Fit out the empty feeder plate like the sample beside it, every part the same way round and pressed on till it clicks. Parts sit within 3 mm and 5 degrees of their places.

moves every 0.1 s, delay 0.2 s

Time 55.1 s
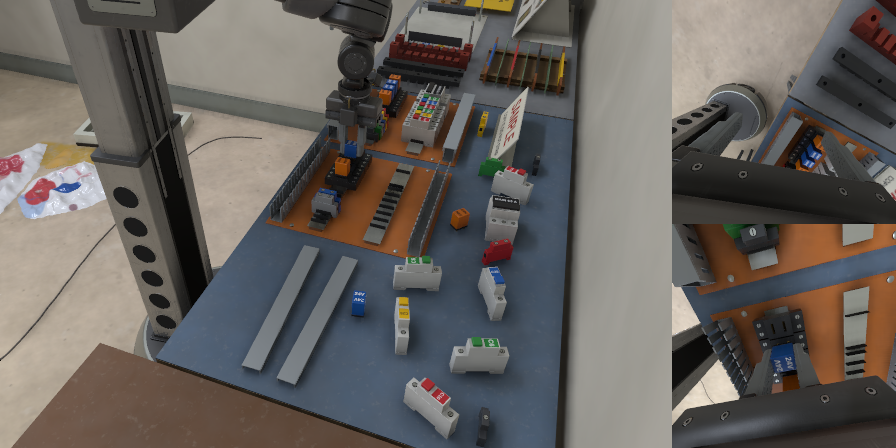C541 R512668504498600495594500466027e510568455 L515640610500600500600500493110e492542658

R501505503506500498500
R500509501506500498500
R500513499
R500516500 L501501501
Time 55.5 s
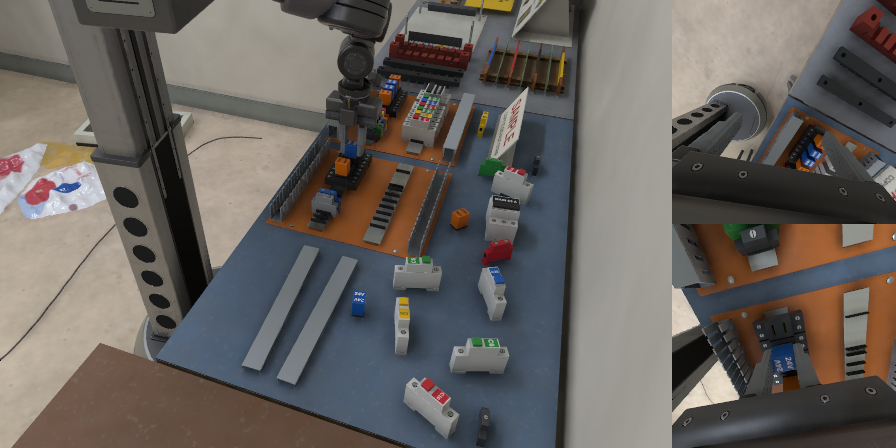C541 R512669504499600496594500466027e510569455 L515640610500600500600500492110e492542658

R500518500501500500500
L502501500
R500513500
R500506500
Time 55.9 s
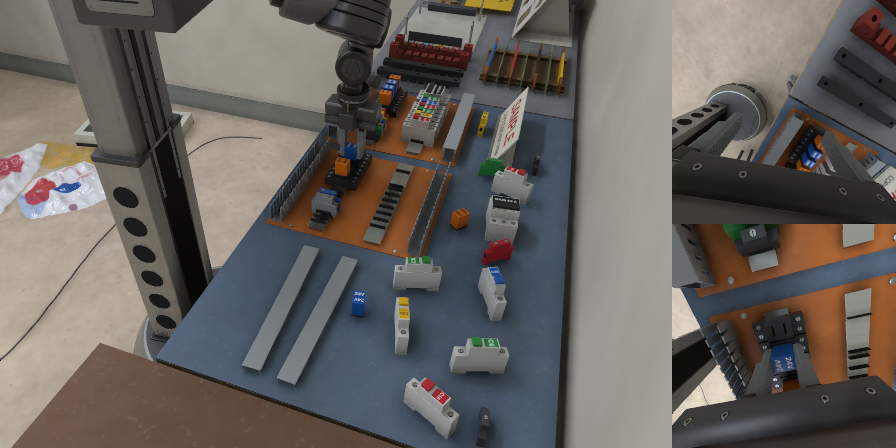C541 R512670504500600499594500466027e510570452 L514640610500600500600500493110e492542658

R500499500
R500498500
hold
hold
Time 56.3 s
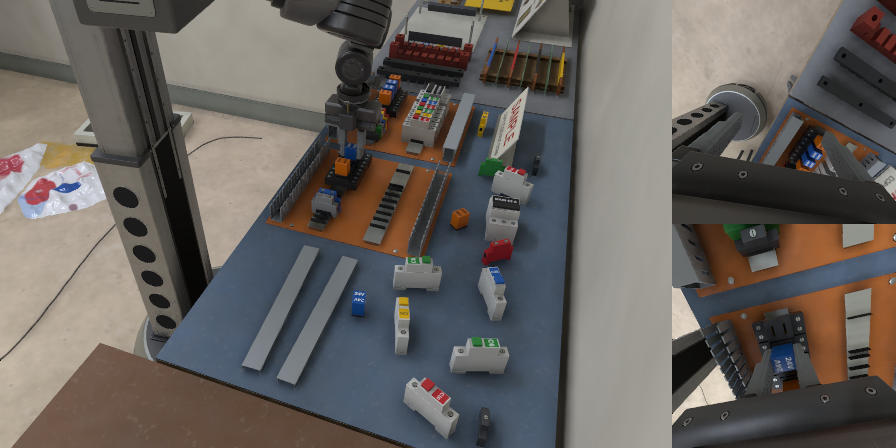C541 R512670504500600500594500466027e510570452 L515641610500600500600500493110e492542658

hold
hold
R500500500 L500500500
hold
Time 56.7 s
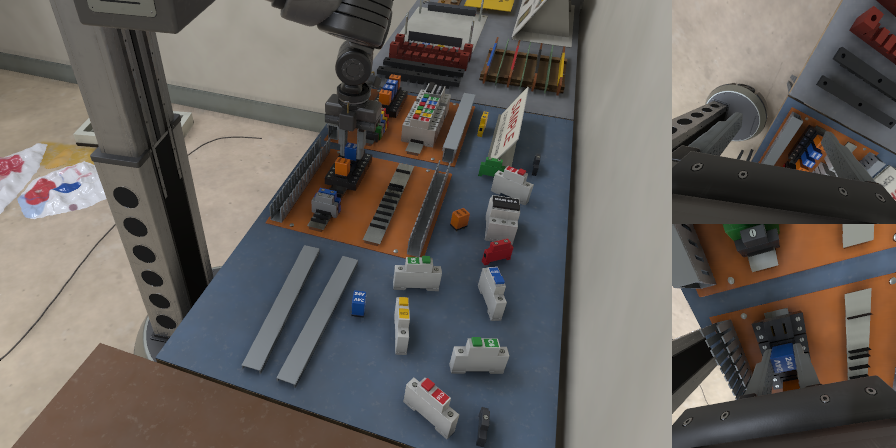C541 R512670504500600500594500466027e510570452 L515640610500600500600500493110e492542658

hold
hold
R500500500500500500512
hold
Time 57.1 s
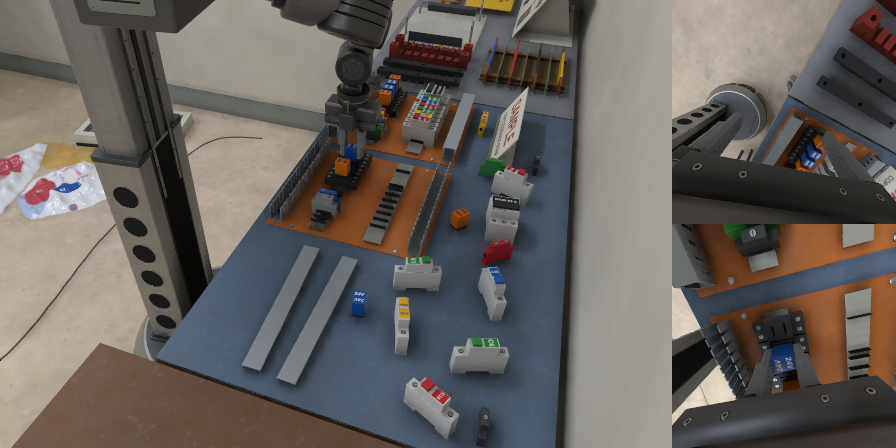C541 R512670504500600500594500466027e510570452 L515640610500600500600500493110e492542658

hold
hold
R500499500
R500495499
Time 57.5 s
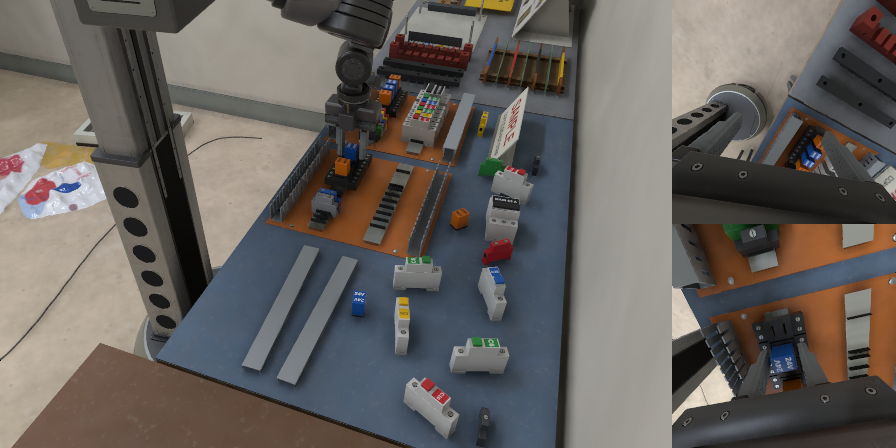C541 R512670504500600500594500466039e510570452 L515640610500600500600500493110e492542658

R500487499
R499474499
R499468497500501500505
R500474491500504500500
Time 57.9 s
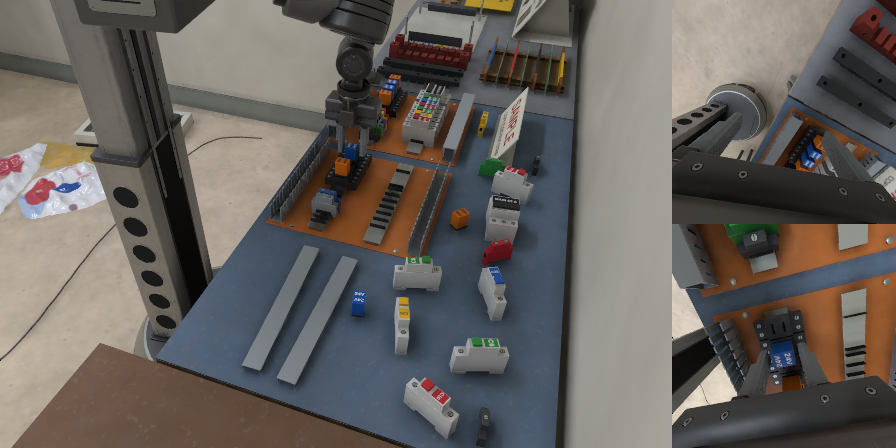C541 R512668504500600500594500466039e511569451 L515640610500600500600500493110e492542658

R500486481500507500500
R499495468500512500500
R500499453500517500500e497498454
R500501438500523500500e493497441
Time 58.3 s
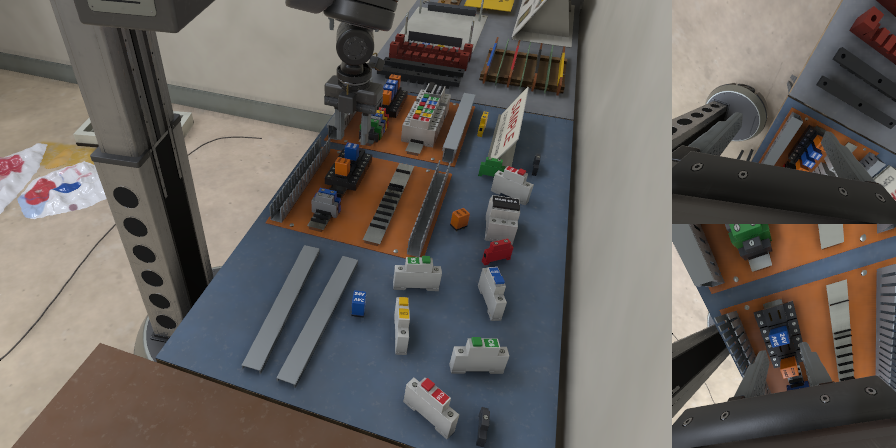C541 R512658499500600500592500460044e512563446 L515640610500600500600500493110e492542658

R500500427500528501500
R499500419500531500500
R499501414500532500500
R499504413500533500500e463496423
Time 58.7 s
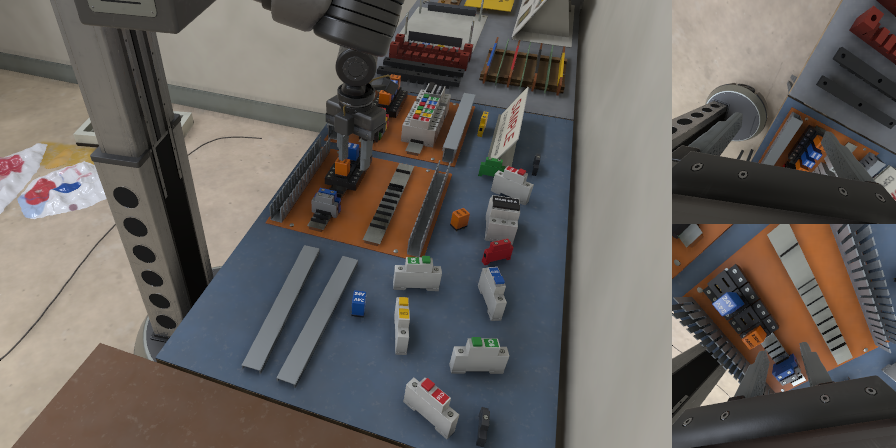C541 R512658479500600500578500437044e510562425 L515640610500600500600500493110e492542658

R499506413500533500500e458495429
R499508414500533500500e455495437
R499510416500532500500
R500511422500530500500
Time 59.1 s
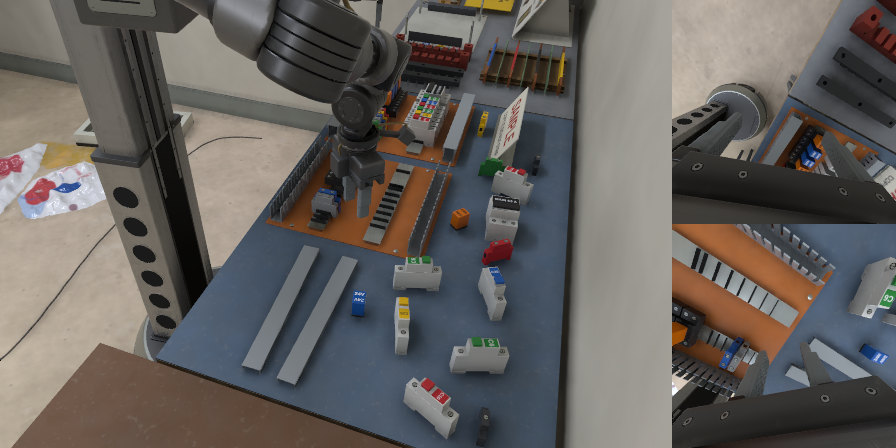C541 R512659441500600500537500407044e497561394 L515640610500600500600500493110e492542658

R500511430500527500500
R500510442500522500500
R499508457500516500500e479499484
R500505473499510500500e491498493
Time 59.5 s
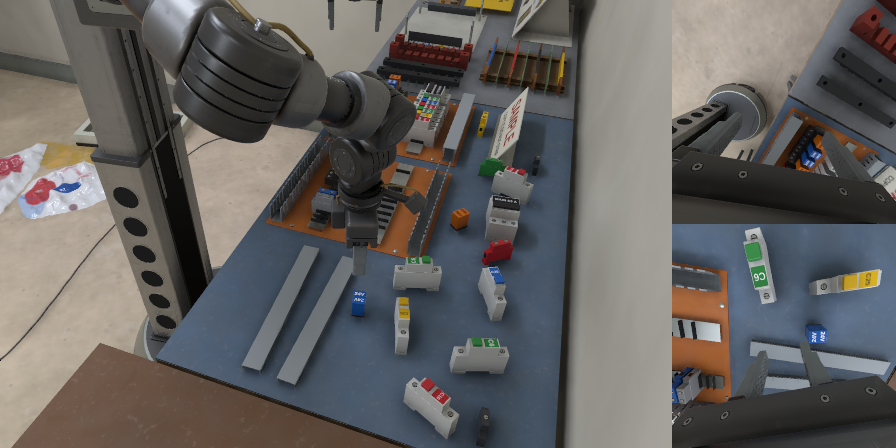C541 R512663414500600500502500400044e479560375 L515640610500600500600500493110e492542658

R500503485499506500500
R501501493500503500500
hold
R500500499
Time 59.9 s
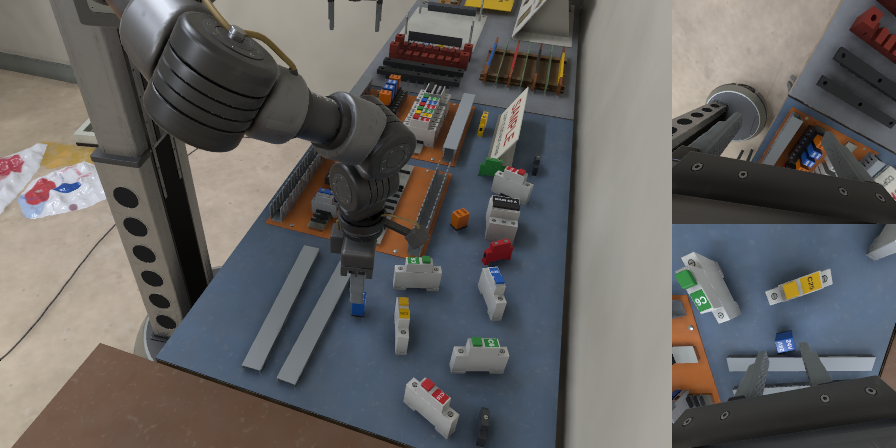C541 R512666400500600500485500401044e473560371 L515640610500600500600500493110e492542658

hold
hold
hold
R500504500
R500510500
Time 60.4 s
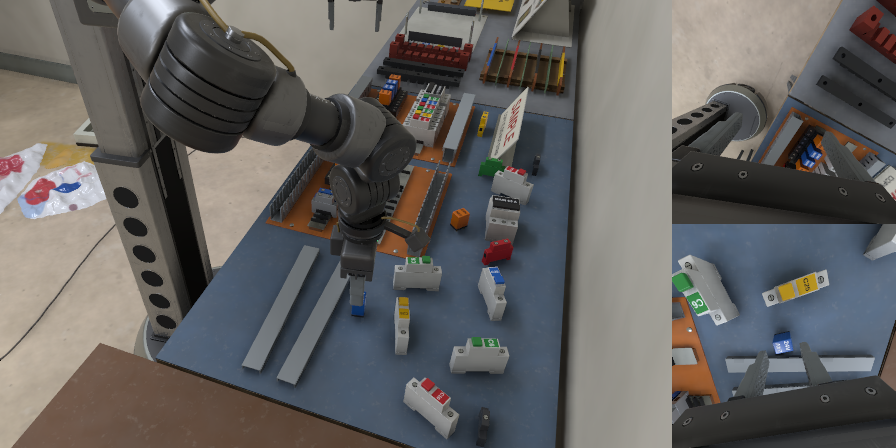C541 R512666400500600500484500401044e473560370 L515640610500600500600500493110e492542658

R500520500
R501526500
R501523500
R501515501499500499471
